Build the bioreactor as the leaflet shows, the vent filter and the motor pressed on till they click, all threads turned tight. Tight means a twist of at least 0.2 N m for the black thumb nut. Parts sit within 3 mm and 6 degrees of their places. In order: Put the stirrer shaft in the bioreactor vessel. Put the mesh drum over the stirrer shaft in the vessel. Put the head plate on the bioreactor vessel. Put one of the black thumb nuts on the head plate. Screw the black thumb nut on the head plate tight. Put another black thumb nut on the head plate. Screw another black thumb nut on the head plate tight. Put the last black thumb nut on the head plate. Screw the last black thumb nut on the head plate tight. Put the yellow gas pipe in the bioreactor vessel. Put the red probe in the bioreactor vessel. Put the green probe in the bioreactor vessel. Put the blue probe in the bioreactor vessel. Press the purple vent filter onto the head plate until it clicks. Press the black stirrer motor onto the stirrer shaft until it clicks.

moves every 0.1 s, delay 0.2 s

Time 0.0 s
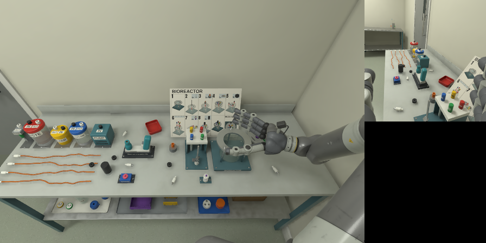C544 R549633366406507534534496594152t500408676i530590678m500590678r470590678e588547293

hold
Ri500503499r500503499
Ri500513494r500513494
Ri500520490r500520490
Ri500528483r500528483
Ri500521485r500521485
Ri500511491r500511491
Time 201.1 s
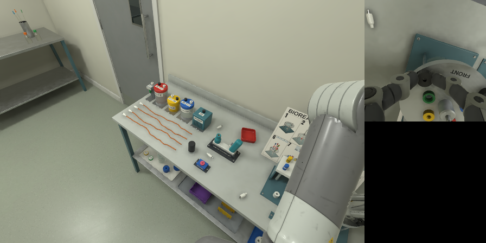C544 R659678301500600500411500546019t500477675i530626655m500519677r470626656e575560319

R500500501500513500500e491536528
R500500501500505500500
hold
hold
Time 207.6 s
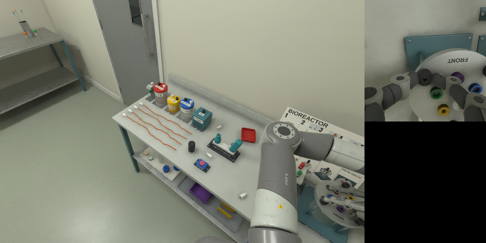C544 R659678301495600507438491578018t500478675i530626656m500519677r470626656e575618342

hold
hold
Rt500523490m500466482
R500497500t500508497m500487495
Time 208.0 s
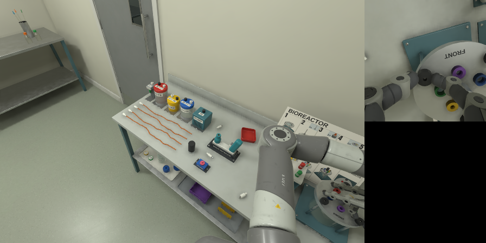C544 R659678301496600507446492584018t500478675i530626656m500519677r470626656e575620342

Rt500499500m500501500
R499495500t500498500m500502500
R499488500t500497500m500503500
R499480501500499501500t500497500m500503500
R499473506499493502500m500504500
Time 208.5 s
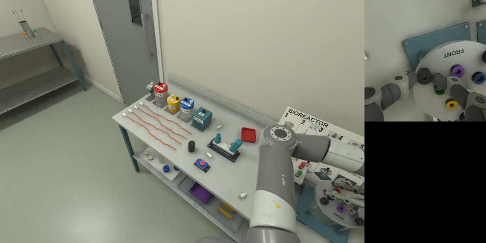C544 R659676301496600507447492584023t500475675i530626656m500521677r470626656e575619342

R498469514498487503500t500497500i500499501m500504500r500499501
R495469529496479504500
R493471542494472506500
R492475549493468506500m500502501
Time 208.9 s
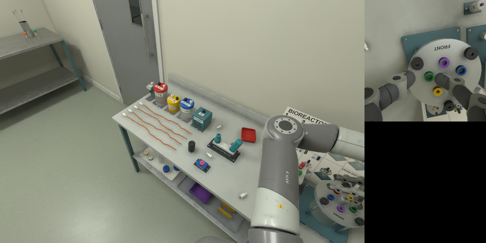C544 R658662308491600503431491572031t500471675i530626656m500526677r470625656e572604342

R492479550492467505500
R491483549492467504500
R491486547492467503500
R491488545491466501500
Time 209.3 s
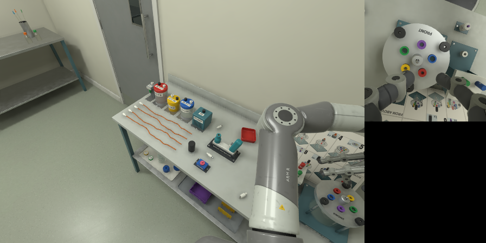C544 R654652329486598484405491531033t500471675i530625656m500528678r470625657e566593340

R491489544491466500500
R490491545492467499500
R490492544492467498500
R490492543492467497500
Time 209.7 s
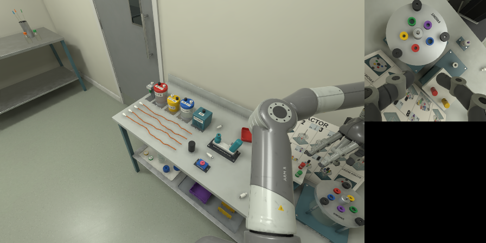C544 R650647349498594466403491480034t500471675i530625656m500528678r470625657e558591341

R489493543492467496500
R489494544493466494500
R489495544494466493500
R489496545494466493500
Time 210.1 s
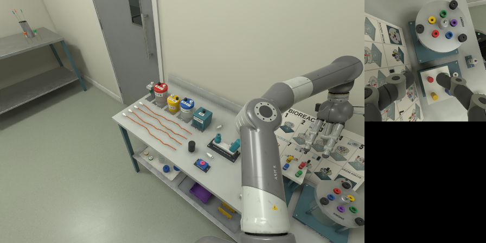C544 R647644366520589460421490440034t500471675i530625656m500528678r470625657e551591342

R489497546495466492500e464508501
R489498548497467491500e464508500
R488499550498467491500e466504497
R489502549499470492500e472503496
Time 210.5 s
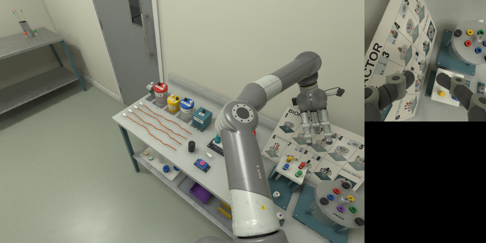C544 R643643387548582470461490408034t500471675i530625656m500528678r470625657e537594343

R491505544501475493500e478506498
R494510532501482495500e483505497
R497512520501488496500e489505499
R499508509501494498500e492504499
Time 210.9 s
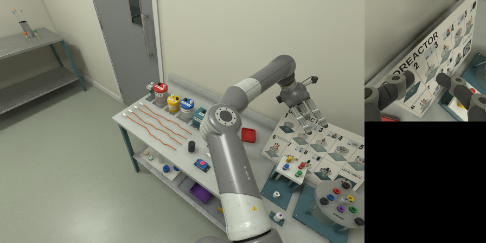C544 R639644408565576493501489401034t500471675i530625656m500528678r470625657e526597342

hold
R501500499501500500500
hold
B499500500
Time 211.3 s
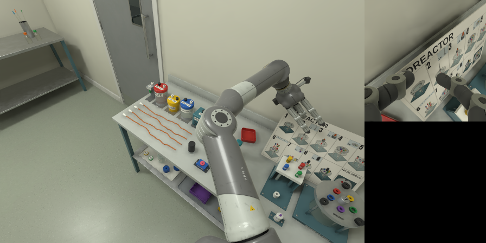C544 R638647412567574498509490401034t500471675i530625656m500528678r470625657e523599342

B492500500
R500500499 B479500500
B464500500
B452500500
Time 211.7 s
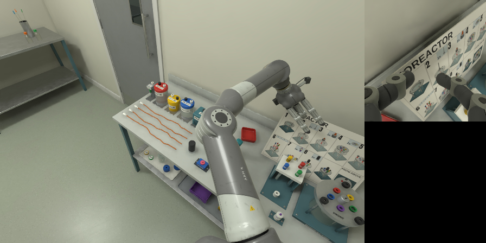C544 R638648412567574499509490401034t500471675i530625656m500528678r470625657e523598342

B445500500
B444500500
B447500500
B454500500
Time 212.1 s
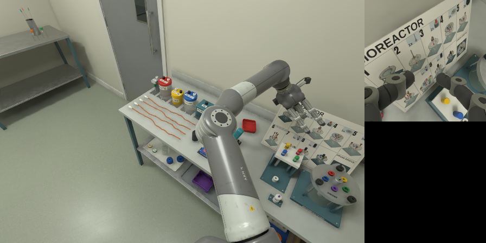C544 R638647412567574499509490401034t500471675i530625656m500528678r470625657e524599345

B464500500
B478500500
hold
hold
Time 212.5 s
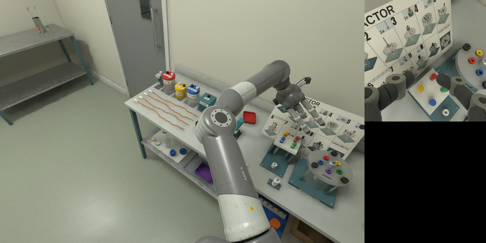C544 R638647412567574499509491401034t500471675i530625656m500528678r470625657e523598343

hold
hold
hold
hold
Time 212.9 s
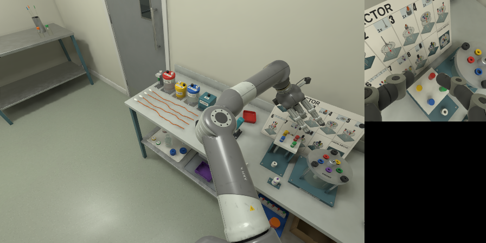C544 R638647412567574499509490401034t500471675i530625656m500528678r470625657e522598342

R500511500m500498500
R500522499t500502500i500499501m500495499r500499501
R501533500t500507498i500495504m500488496r500495505
R501541500t500502500i500499501m500496499r500499501
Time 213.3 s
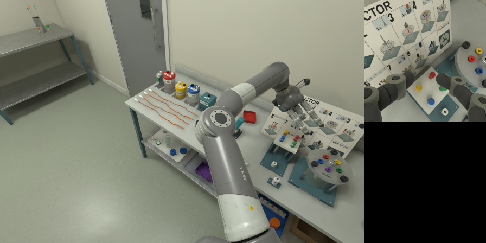C544 R638652412567574499509490401032t500471675i530625657m500526678r470625657e522601343

R501546499t500500501i500501499m500503501r500501499
R500547500
R500540500
R500532499t500499500
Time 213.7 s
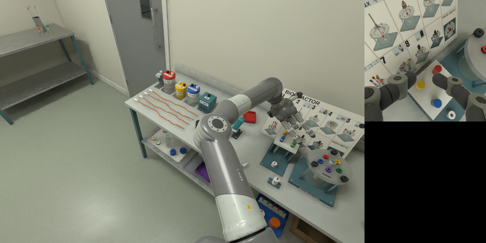C544 R638669412567574499509490401026t500473675i530624658m500523677r470624658e521608344

R500523499
R500516499
R500509500
hold
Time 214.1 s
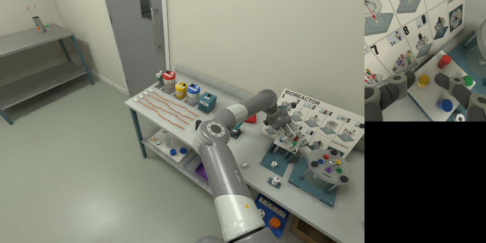C544 R639682412568574499509490401030t500472676i530625657m500525678r470625657e521616345

hold
hold
R500500500t500508500m500492500
R499501500t500503499i500499501m500495499r500499501
Rt500515495i500495504m500478491r500495504
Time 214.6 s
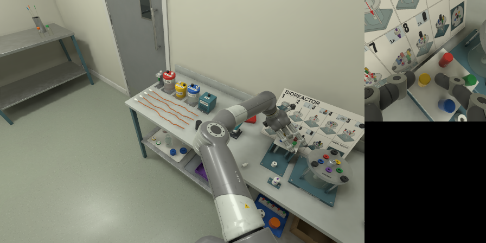C544 R638684412567574499509490401027t500473676i530625657m500524678r470625657e522617345

Rt500504500i500501500m500496500r500501500
Rt500499501i500501499m500503502r500501499
Rt500512495i500499501m500483493r500499501
Rt500525488i500493506m500461478r500493506
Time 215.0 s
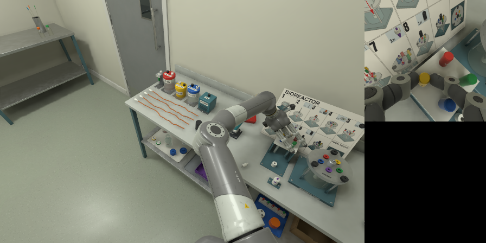C544 R638684412567574499509490401016t500478675i530623658m500518677r470623658e521617345

Rt500533482m500452468
Ri500492506m500454469r500492506
Rt500534482i500492506m500454469r500492506
Ri500492505r500492505
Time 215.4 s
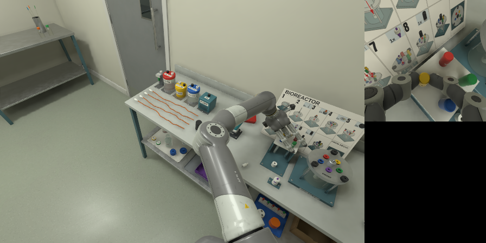C544 R638684412567574499509490401011t500480674i530618663m500514676r470618663e521617345

Ri500492505r500492505
Ri500492505r500492505
Ri500492505r500492505
R501500500i500492505r500492505
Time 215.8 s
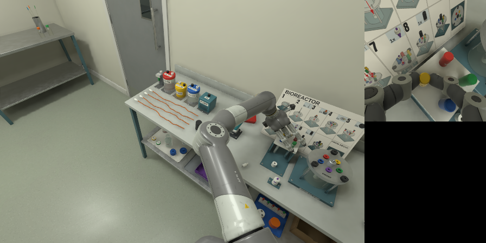C544 R638684412567574499509490401010t500481674i530608669m500514676r470608669e521617345

Ri500493504r500493504
hold
hold
R500498500
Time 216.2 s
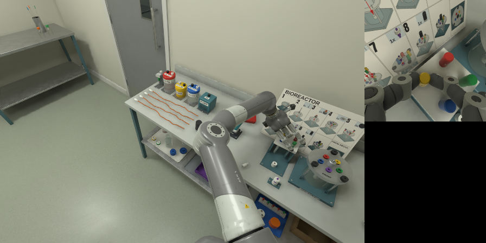C544 R638684412567574499509490401010t500481674i530599675m500514676r470599675e522617345

R500494499
R500485499
R500476500
R500464500
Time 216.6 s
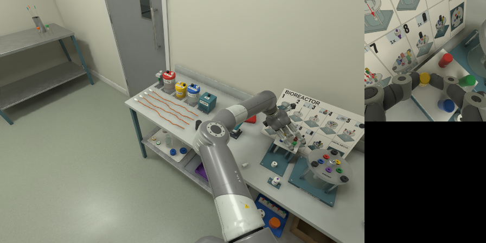C544 R638682412567574499509490401010t500481674i530598675m500514676r470598675e521616345

R500456499
R500452499
R501453499
R505459493499498500500e500478495
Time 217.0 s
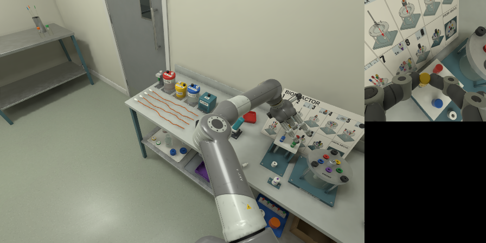C544 R638665412567574499509491401010t500481674i530598675m500514676r470598675e521608344

R511464486499496500500e498476493
R520469475500494500500e498470491
R529472465500493500500
R533478458500492500500
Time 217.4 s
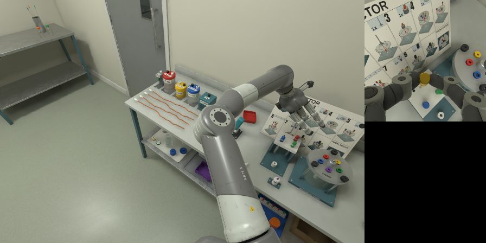C544 R642648407567574502514490401010t500481674i530598675m500514676r470598675e521597341

R534483456500491500500
R534488456500491500500
R535492455500491500500
R536496455500491500500
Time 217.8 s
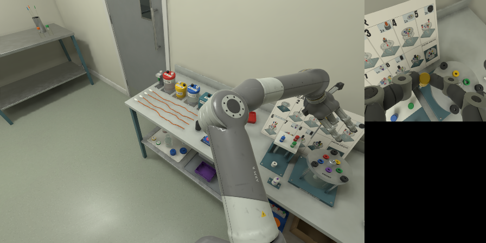C544 R658638387566574512528490405010t500481674i530598675m500514676r470598675e526574333

R535500456500492500500
R529506462500494500500
R522512471500496500500
R513516483500498500500
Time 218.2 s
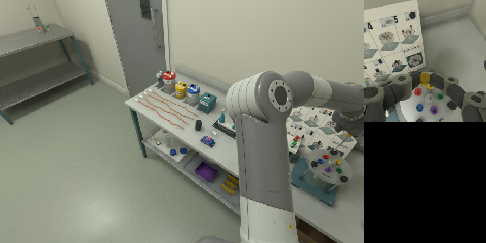C544 R672638370564574519539490409010t500481674i530598675m500514676r470598675e537560324

R506517493500499500500
R501511498
hold
hold
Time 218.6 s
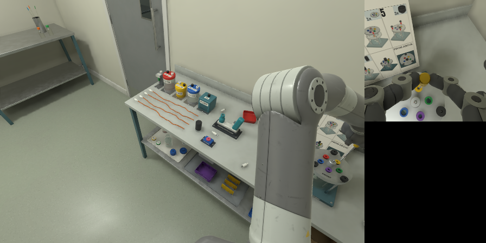C544 R677645363564574522542490410010t500481674i530598675m500514676r470598675e547553318

hold
R501504501502500501500
R501507501503500502500
R501507499502500501500
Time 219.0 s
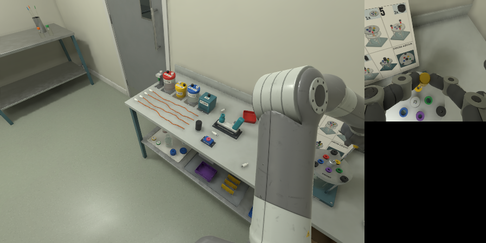C544 R677646363563574523542491410010t500481674i530598675m500514676r470598675e549553318

R500507500
R499508500
R500508500
R500505500
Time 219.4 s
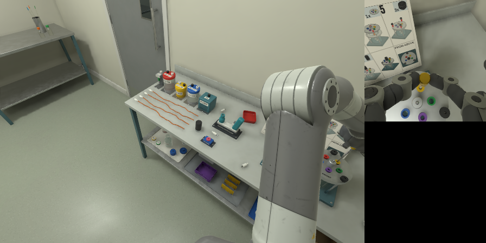C544 R677649363563574524542493410010t500481674i530598675m500514676r470598675e551552317

hold
hold
hold
hold
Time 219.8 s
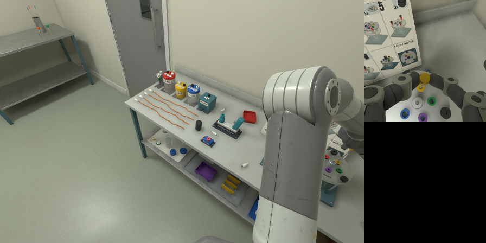C544 R677650363562574524542493410010t500481674i530598675m500514676r470598675e552552317

hold
hold
hold
hold
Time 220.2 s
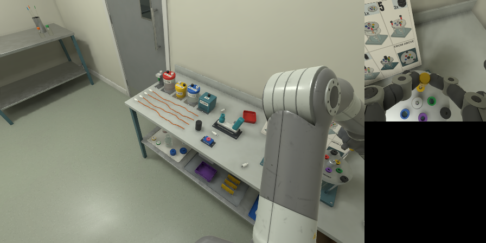C544 R677650363562574524542493410010t500481674i530598675m500514676r470598675e551552317

R500509500
R500518500
R500527500
R500533500
